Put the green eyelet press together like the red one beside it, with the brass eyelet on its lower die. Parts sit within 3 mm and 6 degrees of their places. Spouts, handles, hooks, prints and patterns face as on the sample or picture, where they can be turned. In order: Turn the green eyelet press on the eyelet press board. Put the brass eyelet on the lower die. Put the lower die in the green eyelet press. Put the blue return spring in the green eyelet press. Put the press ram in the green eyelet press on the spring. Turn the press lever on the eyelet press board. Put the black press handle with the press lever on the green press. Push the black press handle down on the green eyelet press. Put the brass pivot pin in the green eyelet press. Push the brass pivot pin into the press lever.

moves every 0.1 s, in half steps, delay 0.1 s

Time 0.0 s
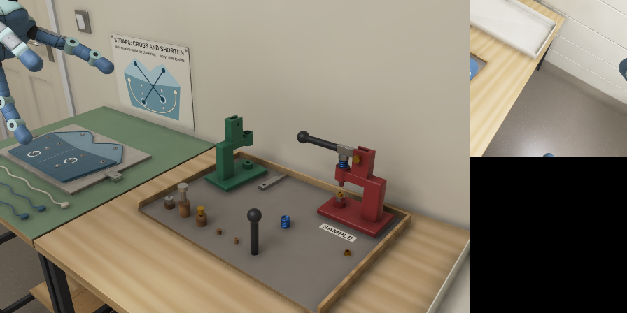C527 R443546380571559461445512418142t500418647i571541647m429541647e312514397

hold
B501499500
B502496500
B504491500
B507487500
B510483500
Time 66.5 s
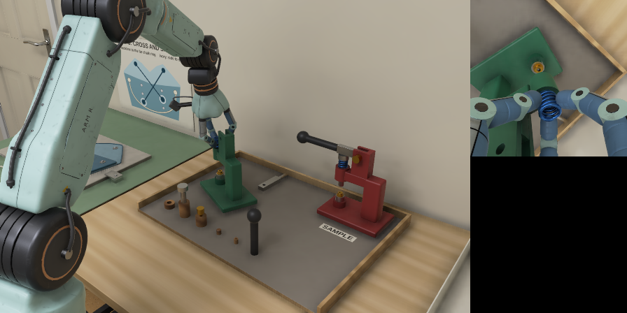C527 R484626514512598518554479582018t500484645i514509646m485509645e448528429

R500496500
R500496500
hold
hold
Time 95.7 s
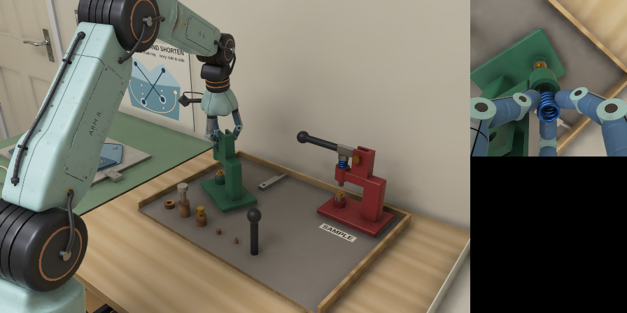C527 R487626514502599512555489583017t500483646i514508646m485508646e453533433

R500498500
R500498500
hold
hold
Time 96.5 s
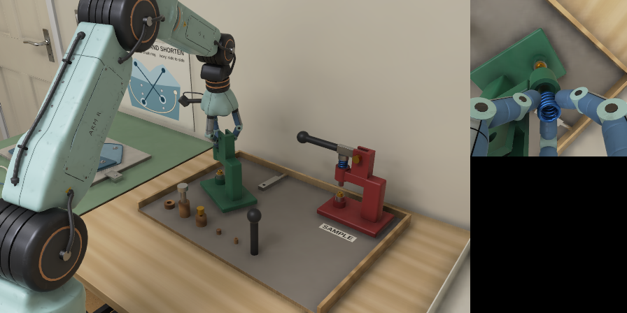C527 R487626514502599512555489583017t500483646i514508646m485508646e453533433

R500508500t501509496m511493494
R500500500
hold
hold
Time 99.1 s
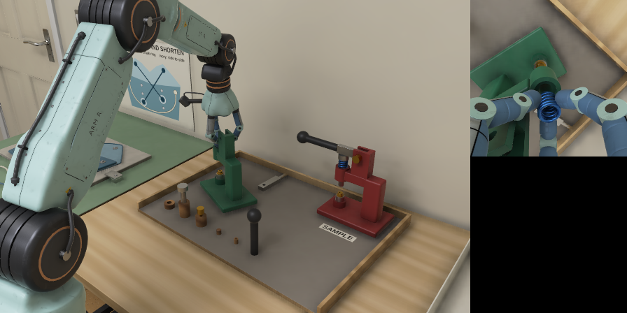C527 R488626514502599512555489583017t500483646i514508646m485508646e453533433

R502508501
R500500500
hold
hold
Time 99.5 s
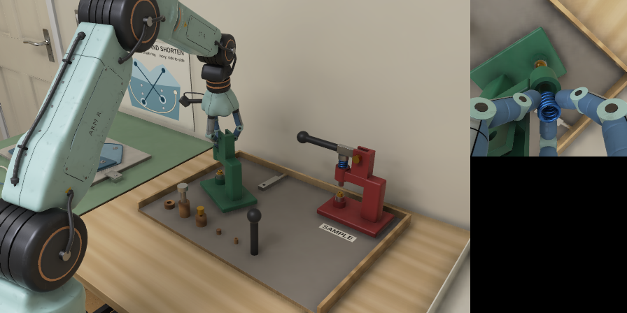C527 R488626514502599512555489583017t500483646i514508646m485508646e453533433

hold
hold
hold
R500494500
R498490499
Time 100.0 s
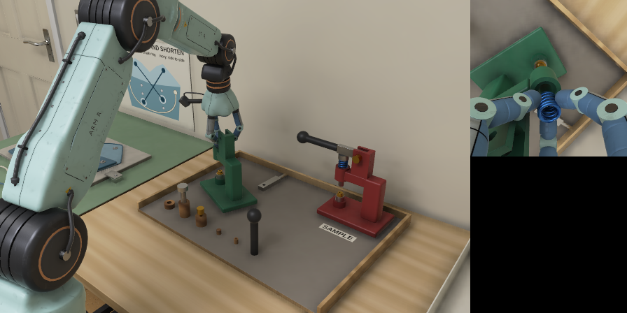C527 R488626514502599512555489583017t500483646i514508646m485508646e453533433

R498492499
hold
hold
hold
R500504500
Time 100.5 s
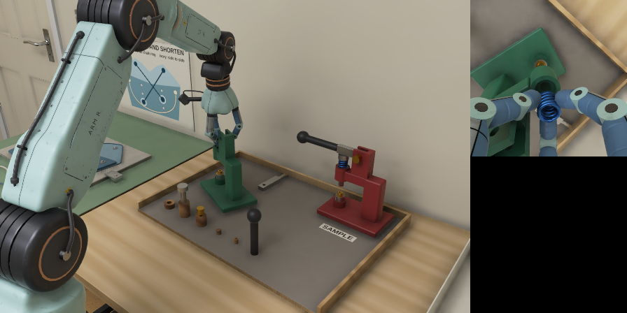C527 R488625514502599512555489583017t500483646i514508646m485508646e452533432

R500508500
R500512500
R502512501
R500500500
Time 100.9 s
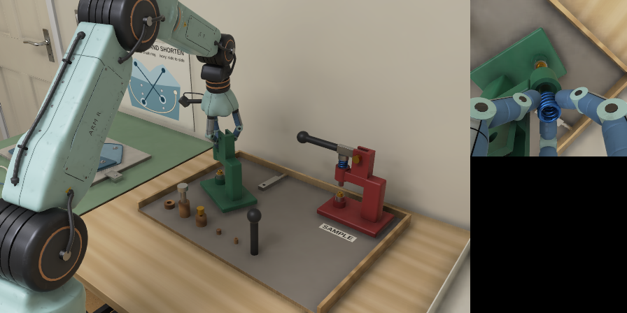C527 R488626514502599512555489583017t500483646i514508646m485508645e453533433

hold
hold
hold
hold
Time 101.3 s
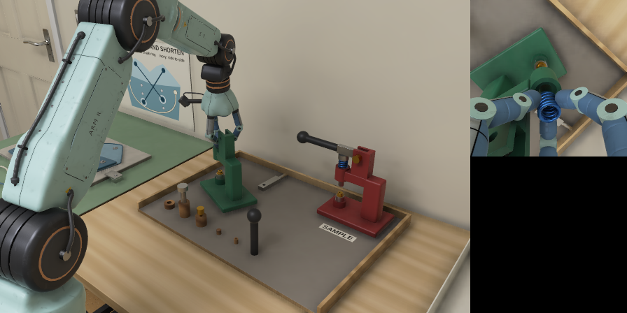C527 R488626514502599512555489583017t500483646i514508646m485508646e453533433

hold
hold
R500504500
R501508498t501509496m510493495
R500500500
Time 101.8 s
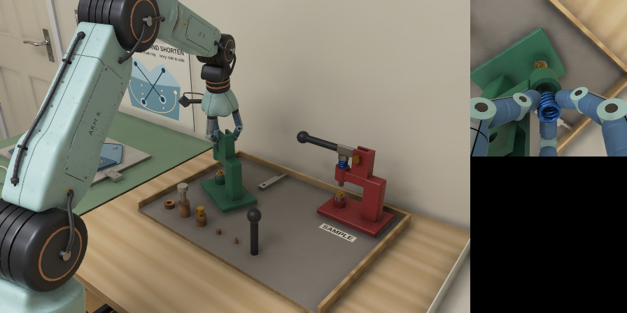C527 R488626514502599512555489583017t500483645i514508646m485508645e453533433

hold
hold
hold
hold
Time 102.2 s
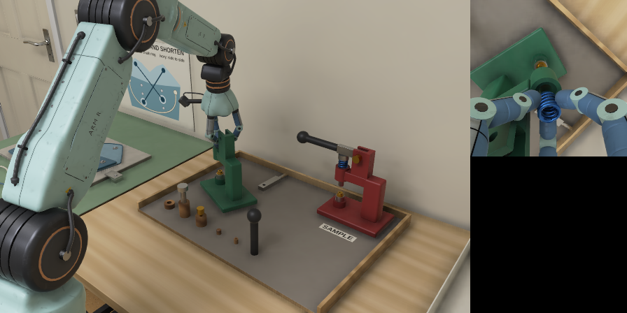C527 R488626514502599512555489583017t500483646i514508646m485508646e453533433

hold
hold
R501496498
R501490496
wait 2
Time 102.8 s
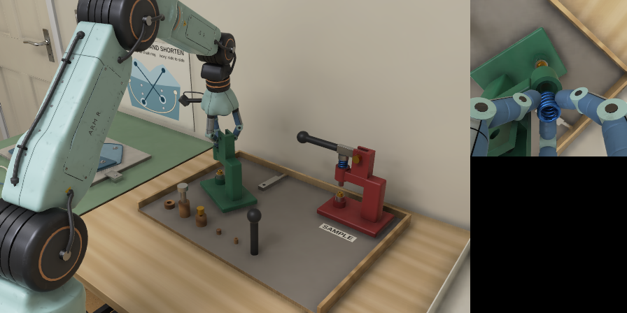C527 R488625513502599512555489583017t500483646i514508646m485508646e452532432

hold
hold
R500506500
R500510500
R500512500
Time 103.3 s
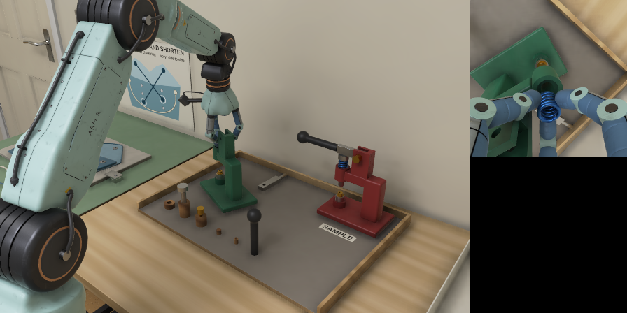C527 R488626513502599512555489583017t500483646i514508646m485508646e453533432

R500508500
R500500500
hold
R500500500
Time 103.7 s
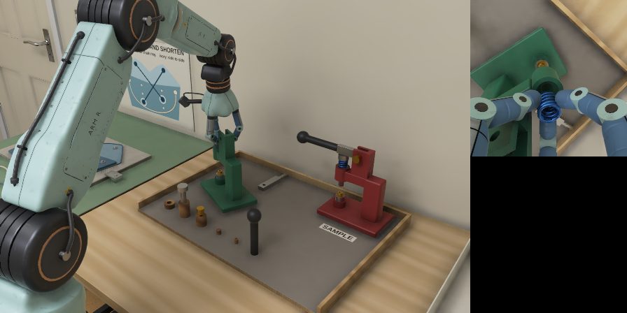C527 R488626513502599512555489583017t500483646i514508646m485508646e453533432

hold
hold
hold
R500502500
R500506500
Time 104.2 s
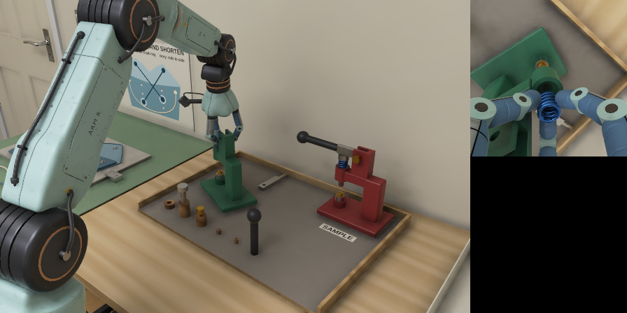C527 R488626513502599512555489583017t500483646i514508646m485508646e453533432

R501508498
R500500500
Rt501509496m511494494
hold
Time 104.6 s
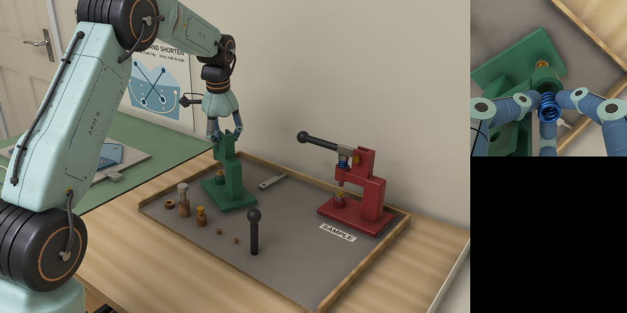C527 R488626513502599512555489583017t500483645i514508646m485508646e453533432

hold
hold
hold
R500496500
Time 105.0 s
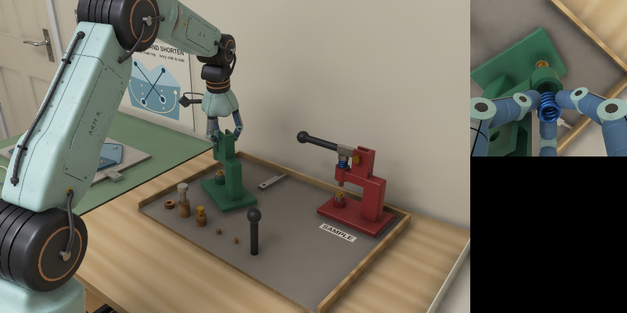C527 R488626513502599512555489583017t500483645i514508646m485508646e453533432

R501492498
R503492499
R505494498
hold
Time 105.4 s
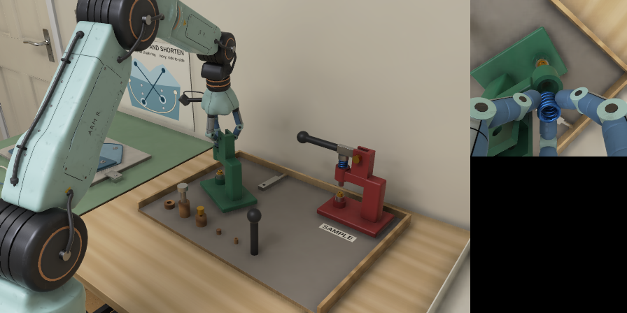C527 R488625513502599512555489583017t500483646i514508646m485508646e453532432

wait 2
R503502499
R503506499
R503508499
R500498500
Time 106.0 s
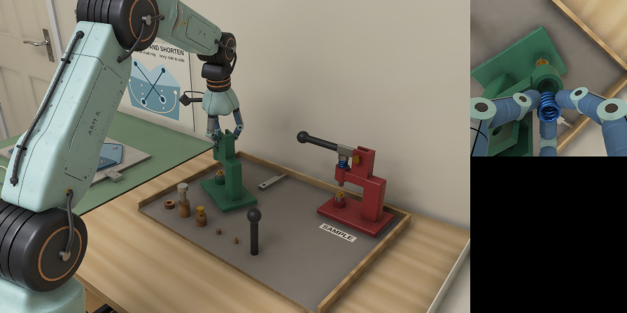C527 R488626513502599512556489582017t500483646i514508646m485508646e453532432

R501496498
R503498499
hold
hold
hold
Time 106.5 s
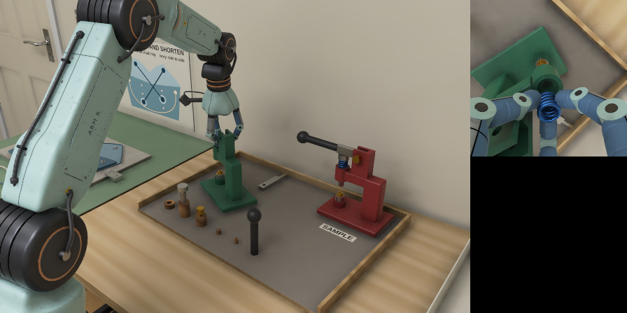C527 R488625513502599512555489582017t500483646i514508646m485508646e453532432

hold
R503504499
R503508499
R501510498
R501510498
R500500500
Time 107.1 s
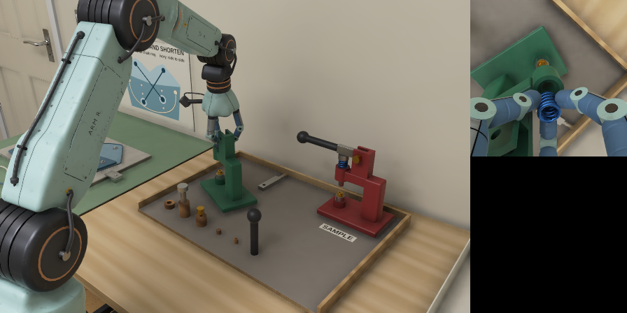C527 R488626513502599512556489582017t500483645i514508646m485508646e453533432

R503498499
R503500499
hold
hold
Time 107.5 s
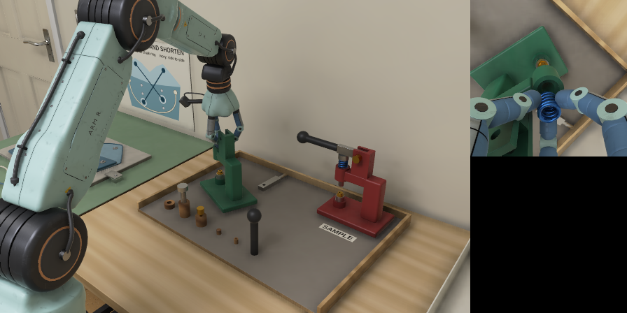C527 R488626513502599512556489582017t500483645i514508646m485508646e453533432

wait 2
R501504498
R501508498
R500500500
hold
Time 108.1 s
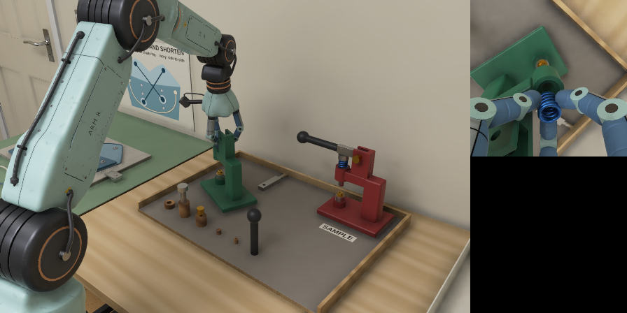C527 R488626513502599512555489582017t500483645i514508646m485508646e453533432

R503500499
hold
hold
hold
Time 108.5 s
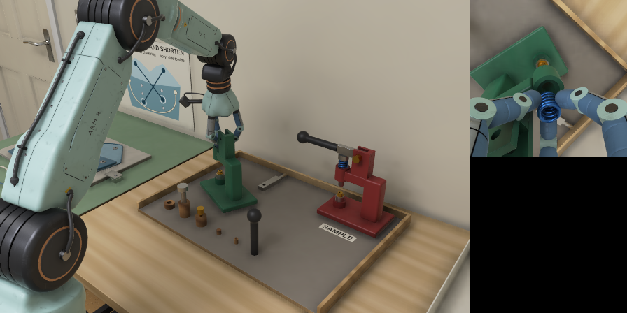C527 R488626513502599512555489582017t500483645i514508646m485508646e453533432

R501496498
R503492499
R505492498
R508494496
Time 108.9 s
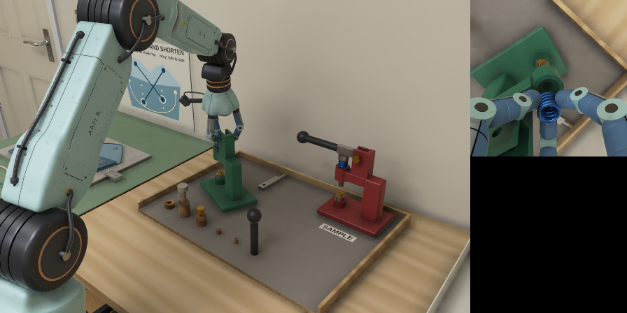C527 R488625513502599512556489582017t500483646i514508646m485508646e453532432

hold
Rt501510495i489494495m511493494
hold
hold
hold
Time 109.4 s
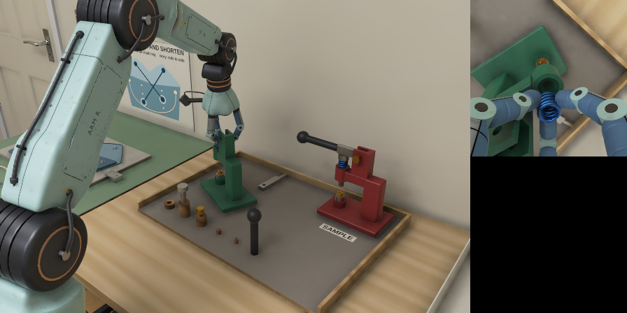C527 R488625513502599512556489582017t500483646i514508646m485508646e453532432

R505502498
R505504498
R503500499500500500500
R505498498
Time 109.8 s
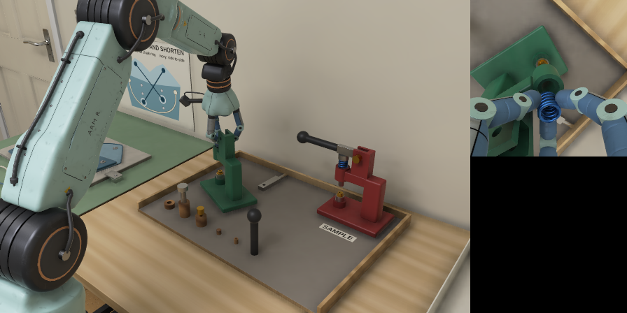C527 R488626513502599512556489582017t500483645i514508646m485508646e453532432

hold
hold
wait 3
R508496496499498502500
R510494497
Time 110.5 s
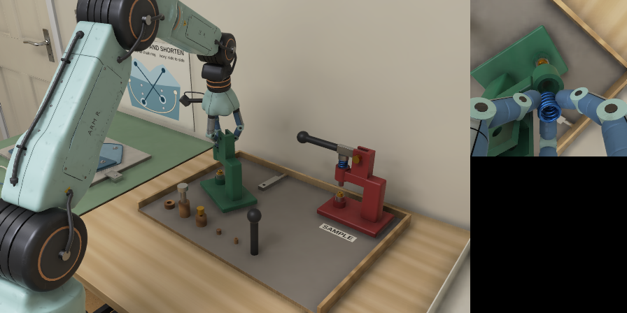C527 R488626513502599512556489582017t500483645i514508646m485508646e453532432

R510496497500498500500
hold
R508496496
hold
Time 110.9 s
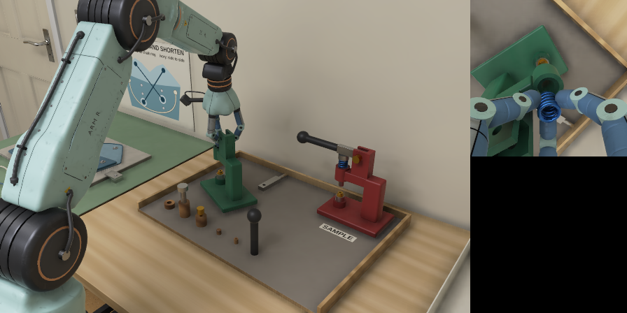C527 R489625513502599511556489582017t500483645i514508646m485508646e453533432

R508494496
R508486496
R508478496
R508482495
Rt501510496i488493494m511494495
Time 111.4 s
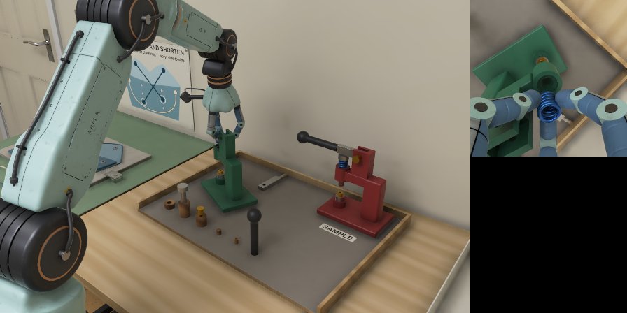C527 R489623513502599512556489582017t500483645i514508646m485508646e453532432

R506494496
hold
hold
R502488501
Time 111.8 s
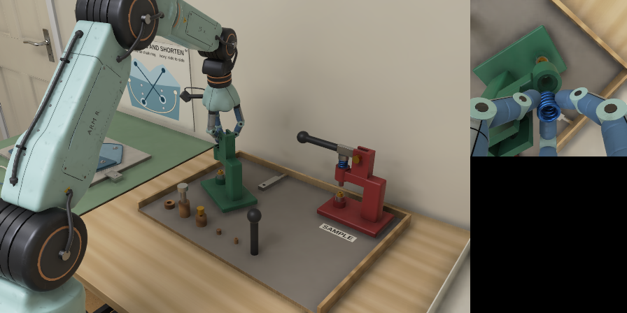C527 R489623513502599511556489582017t500483646i514508646m485508646e453532431

R497482503
R497486503501496503500
R497494501
hold
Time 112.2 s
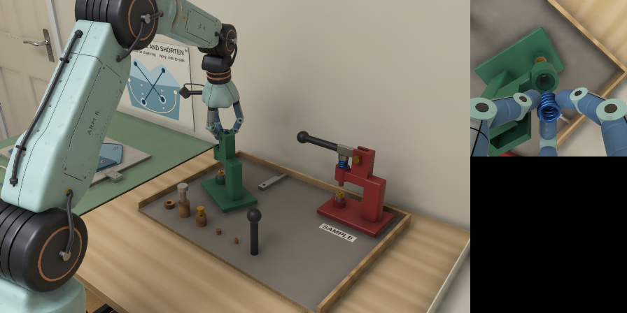C527 R488621513501599512555489583017t500483646i514508646m485508646e452532431

hold
R493510502498500499500
R489520502496500500500
R489522502
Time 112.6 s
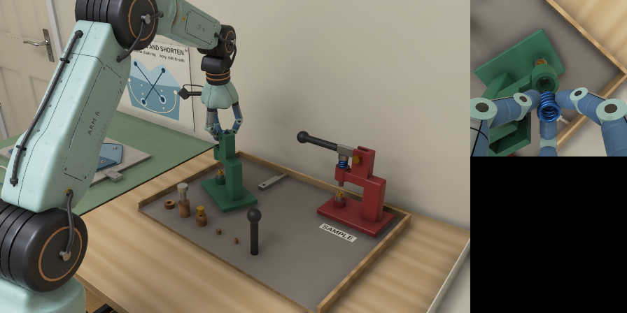C527 R487623514501599510555491583017t500483646i514508646m485508646e452532432

R490520503
R496514500
hold
R500500500
